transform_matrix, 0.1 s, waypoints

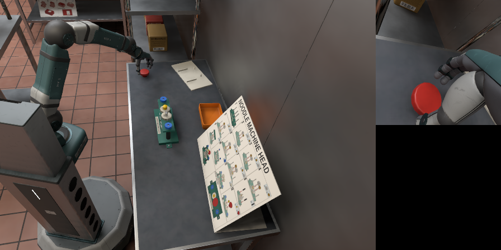R 601 -246 48, 0 0 -100, 90 -44 0, 69, tips 15 5 124, 24 89 126, 7 88 125. Base. Camera -544 -612 883, 68 5 -73, 15 -99 7
matrix: 0.444 0.896 0.000 0.601 0.896 -0.444 0.005 -0.246 0.004 -0.002 -1.000 0.048; gripper: 0.069; thumb: 0.015 0.005 0.124; index: 0.024 0.089 0.126; middle: 0.007 0.088 0.125
base: 0.000 0.000 0.000

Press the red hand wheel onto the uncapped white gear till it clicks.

matrix: 0.443 0.896 0.001 0.600 0.896 -0.443 0.005 -0.247 0.005 -0.001 -1.000 0.040; index: 0.024 0.089 0.125
base: 0.000 0.000 -0.001
